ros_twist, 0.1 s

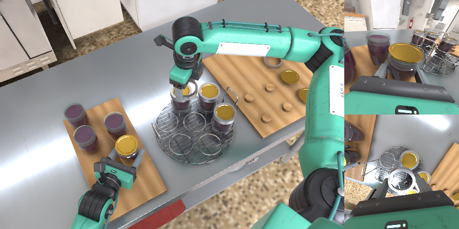R 513 -373 184, 0 0 -100, 23 -97 0, 73. L 550 -150 55, 33 -91 -24, -94 -34 0, 65. Base. Camera 194 31 882, 35 -38 -86, -75 -66 -2

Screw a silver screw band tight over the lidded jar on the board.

right_twist: {linear: {x: -0.005, y: 0.222, z: -0.020}, angular: {x: 0.06, y: -0.03, z: 0.70}}
right_gripper: {position: 0.060}
left_twist: {linear: {x: 0.000, y: 0.000, z: 0.000}, angular: {x: 0.00, y: 0.00, z: 0.00}}
left_gripper: {position: 0.050}
cmd_vel: {linear: {x: 0.000, y: 0.000}, angular: {z: 0.00}}
